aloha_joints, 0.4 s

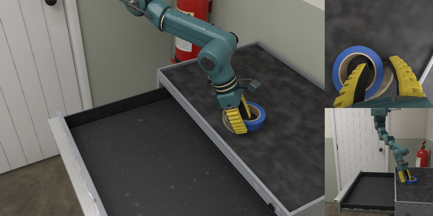R joints 63 44 22 19 9 -58 160, 272 -596 125, 32 -34 -88, -72 -69 0, 45. Torso joints 441. Base. Camera -286 -1164 812, 35 69 -64, 89 -45 0
[1.099, 0.765, 0.382, 0.331, 0.160, -1.014, 2.798, 0.49, 0.441, 0.000, 0.000, 0.000]

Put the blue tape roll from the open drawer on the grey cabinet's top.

[1.100, 0.717, 0.447, 0.352, 0.156, -1.052, 2.805, 0.48, 0.442, 0.000, 0.000, 0.000]
